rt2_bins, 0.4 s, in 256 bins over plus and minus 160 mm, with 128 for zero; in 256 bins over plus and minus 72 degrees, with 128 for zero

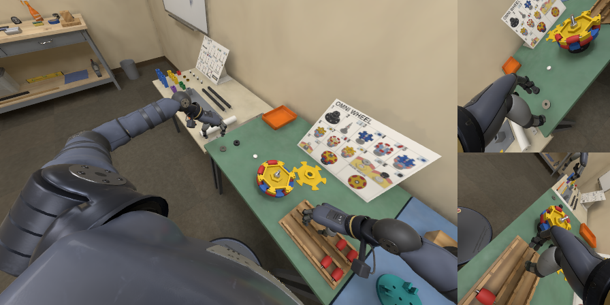R 343 -181 938, -1 -10 -100, 31 95 -9, 31, tips 15 24 124, 24 70 125, 7 70 125, -10 40 66, -21 39 59. L 518 329 978, 0 -1 -100, -68 73 -1, 61, tips 15 -9 125, 24 -85 126, 6 -85 126, -10 -40 66, -21 -39 59. Base. Camera 114 34 1521, 51 28 -81, 47 -88 0

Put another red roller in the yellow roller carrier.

0 94 67 99 135 127 117 173 128 128 128 128 128 128 128 128 128 128 128 128 128 128 128 128 128 128 128 128 128 93 128 128 128 128 128 128 128 128 128 128 128 128 128 128 128 128 128 128
